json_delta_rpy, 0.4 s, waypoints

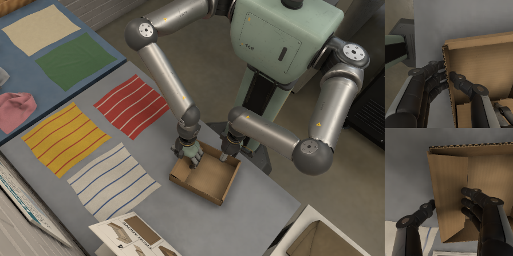R 457 -47 56, -1 4 -100, -22 97 4, 48, tips 0 -33 145, 23 32 147, 0 32 147, -23 33 147. L 341 73 46, 5 1 -100, 100 0 5, 0, tips 0 8 143, 23 -11 146, 0 -6 146, -23 -2 144. Base. Camera 917 223 1202, -44 -25 -86, -61 78 8

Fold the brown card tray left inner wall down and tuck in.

{"right": {"position": {"x": 0.7, "y": -5.6, "z": -12.2}, "rotation": {"roll": -0.5, "pitch": 0.1, "yaw": 0.0}, "grip": 0.29, "thumb": {"thumb_x": 0.0, "thumb_y": 8.3, "thumb_z": -2.1}, "index": {"index_x": 0.0, "index_y": -5.4, "index_z": -1.1}, "middle": {"middle_x": 0.0, "middle_y": -5.5, "middle_z": -1.0}, "ring": {"ring_x": 0.0, "ring_y": -5.6, "ring_z": -1.0}}, "left": {"position": {"x": -2.0, "y": 0.2, "z": -6.6}, "rotation": {"roll": 0.1, "pitch": 0.2, "yaw": -0.5}, "thumb": {"thumb_x": 0.0, "thumb_y": -26.3, "thumb_z": -15.8}, "index": {"index_x": 0.0, "index_y": 19.3, "index_z": -8.5}, "middle": {"middle_x": 0.0, "middle_y": 16.2, "middle_z": -7.5}, "ring": {"ring_x": 0.0, "ring_y": 9.0, "ring_z": -4.8}}}
